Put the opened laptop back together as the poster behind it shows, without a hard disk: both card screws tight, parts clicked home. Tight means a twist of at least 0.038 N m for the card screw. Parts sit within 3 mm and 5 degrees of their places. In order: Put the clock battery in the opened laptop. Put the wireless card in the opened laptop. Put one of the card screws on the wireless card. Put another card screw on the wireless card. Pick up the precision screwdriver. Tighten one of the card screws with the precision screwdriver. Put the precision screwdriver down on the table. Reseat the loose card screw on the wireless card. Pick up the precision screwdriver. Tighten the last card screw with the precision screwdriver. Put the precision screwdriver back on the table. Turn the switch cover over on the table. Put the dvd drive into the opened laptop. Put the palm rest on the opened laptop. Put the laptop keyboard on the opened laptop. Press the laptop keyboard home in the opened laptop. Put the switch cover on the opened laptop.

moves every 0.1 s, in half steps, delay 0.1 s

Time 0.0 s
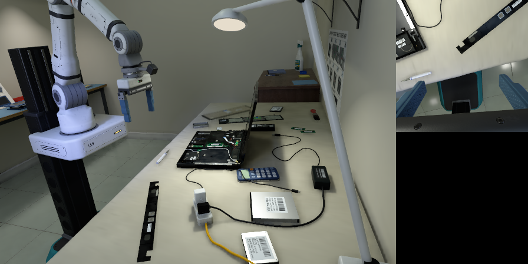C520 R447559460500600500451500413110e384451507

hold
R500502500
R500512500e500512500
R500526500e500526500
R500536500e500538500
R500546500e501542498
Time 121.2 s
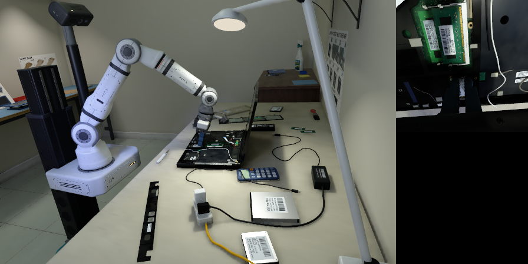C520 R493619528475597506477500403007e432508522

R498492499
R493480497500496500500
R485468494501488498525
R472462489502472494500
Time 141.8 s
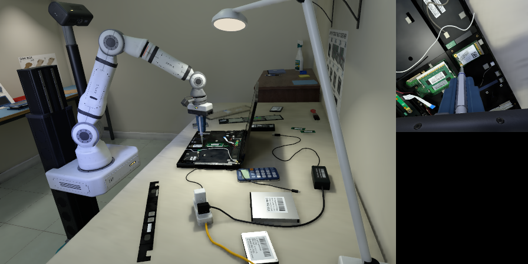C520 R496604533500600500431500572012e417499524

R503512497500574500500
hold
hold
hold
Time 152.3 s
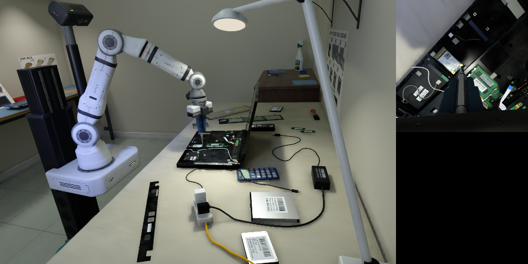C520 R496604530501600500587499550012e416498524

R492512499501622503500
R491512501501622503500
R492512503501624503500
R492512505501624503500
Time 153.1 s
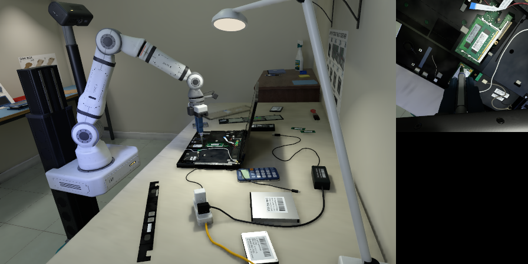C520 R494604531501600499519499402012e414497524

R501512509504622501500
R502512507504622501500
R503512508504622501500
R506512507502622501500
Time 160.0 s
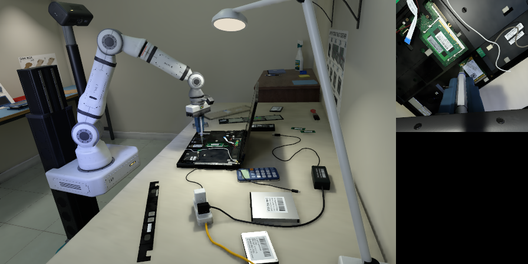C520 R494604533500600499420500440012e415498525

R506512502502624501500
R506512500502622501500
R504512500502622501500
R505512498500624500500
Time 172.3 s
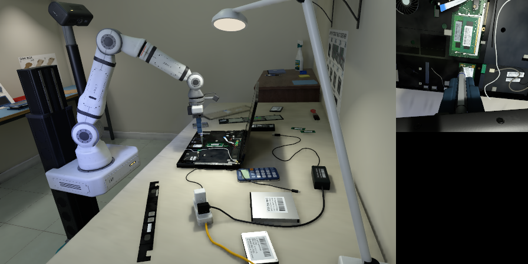C520 R494604532500600500486500401012e415498524

R503512508502624501500
R504512506501624503500
R505512504502622501500
R506512502502622501500
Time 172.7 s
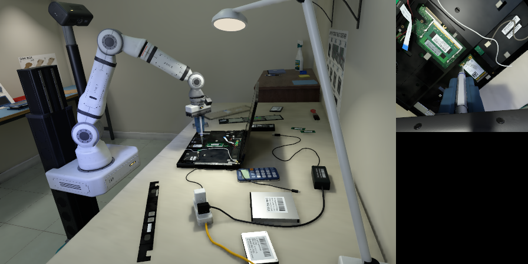C520 R495604533500600499414500449012e415498525

R506512502502622501500
R506512500502624501500
R505514498500624500500
R505514498500622500500
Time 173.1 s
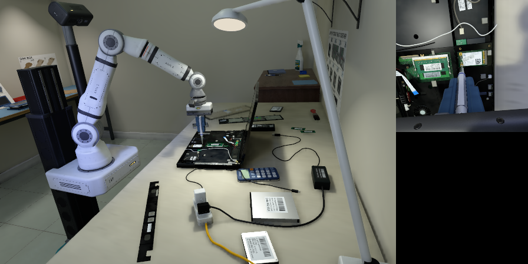C520 R496604533500600500406500535012e416498525

R503514497502622501500
R504512495502616501500
R501512496500574500500
R500514500500528500500
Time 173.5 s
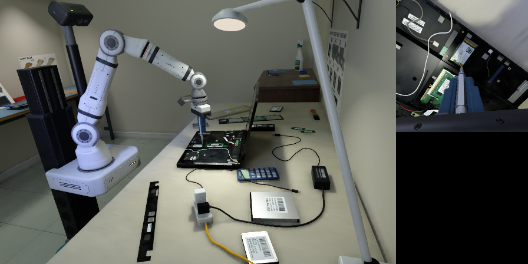C520 R497604532500600500463500593012e417499524

hold
hold
R500504500
R499498502500494500500
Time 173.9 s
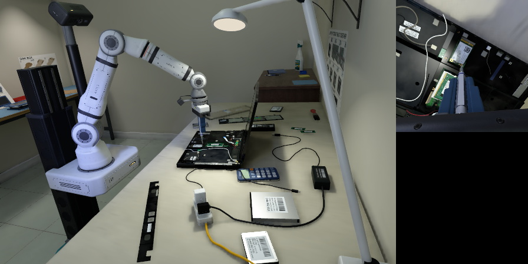C520 R497604532500600500467500595012e417499524

R499496504500452500500
R498496506500406500500
R496498505500384500500
R494500504500380500500
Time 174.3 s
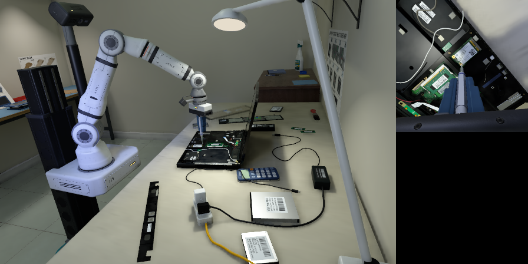C520 R496604533500600500421500562012e416499524

R493500502500380500500
R494500500500380500500
R494500500500380500500
R494500500500380500500
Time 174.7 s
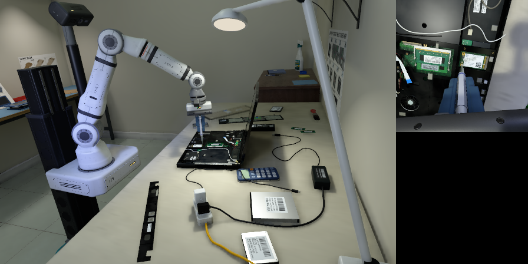C520 R495604533500600500403500478012e415498525

R494500498500380500500
R495500496500380500500
R496500494500378500500
R496500494500378500500
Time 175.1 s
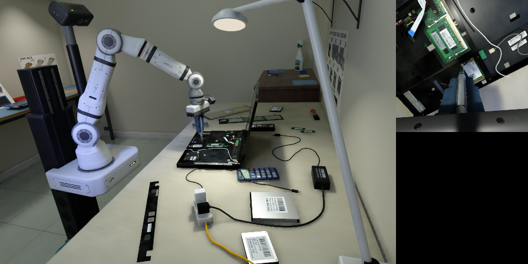C520 R494604533500600500446500416012e415498524

R498500493500380500500
R500498494498380499500
R502498494498380499500
R502500494500378500500
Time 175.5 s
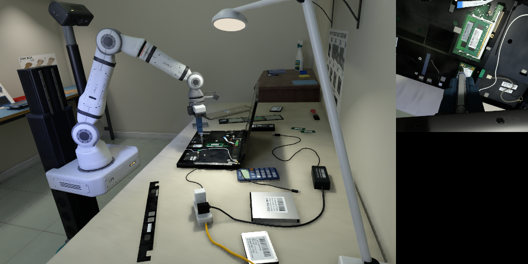C520 R494604531500600500532500405012e414497524

R504500495500378500500
R504500495500380500500
R505500498498380499500
R505500498498380499500
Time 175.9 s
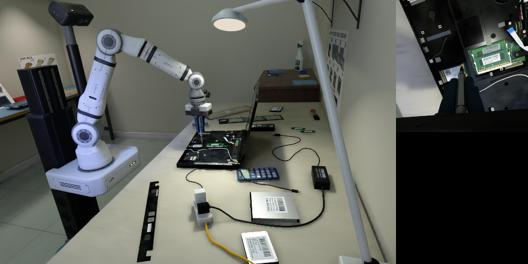C520 R494604530500600500594500466012e415498523

R506500500500380500500
R506500500500380500500
R506500502500378500500
R505498504500378500500
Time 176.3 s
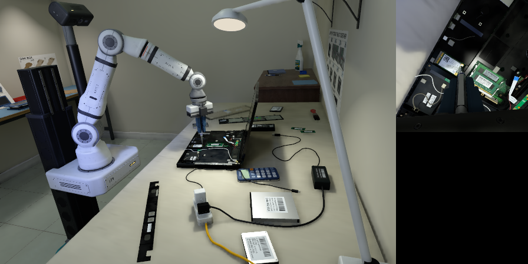C520 R496604530500600500586500552012e416498524

R504498506500380500500
R502500505500388500500
R500500504501428498500
R501502503
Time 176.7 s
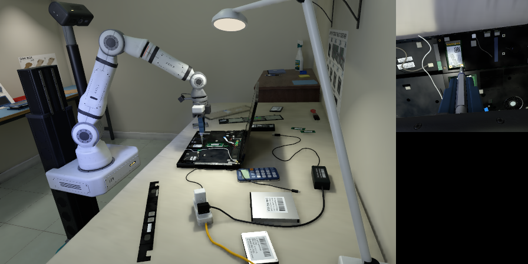C520 R497604531500600500516500599012e417499524

R500508500500496500500
R498514499499508502500
R497514497500550500500
R498514495502594501500
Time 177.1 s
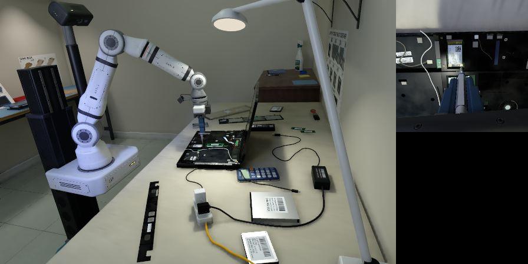C520 R497604531501600500521500598012e417499524

R496514494501618503500
R493514495501622503500
R493514497499622502500
R492514499501624503500
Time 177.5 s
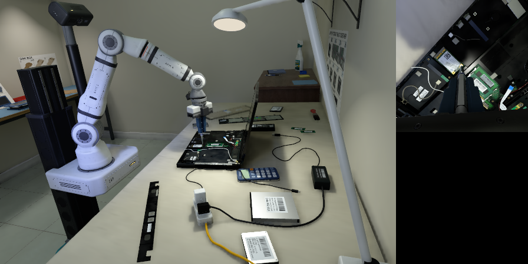C520 R496604530501600500586499550012e416498524

R491514501501624503500
R491514501501622503500
R492514503501622503500
R493514506501624503500
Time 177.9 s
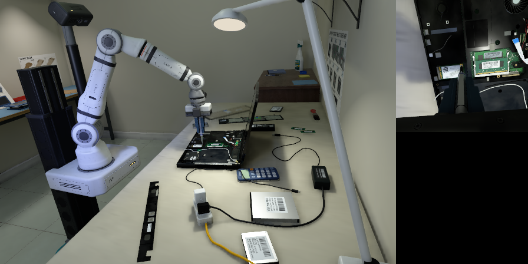C520 R495604530501600500593499464012e415498523

R493514506501624503500
R495514507502622501500
R497514507504622501500
R499514508502624501500
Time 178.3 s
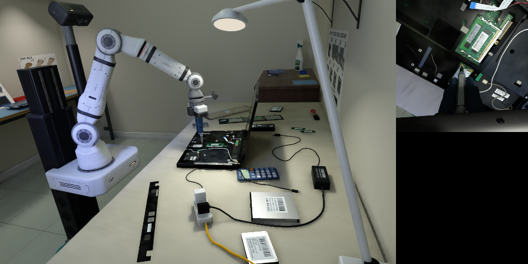C520 R494604531501600499530499405012e415498524

R501512509502624501500
R503512510502622501500
R503514508502622501500
R504514506503622499500
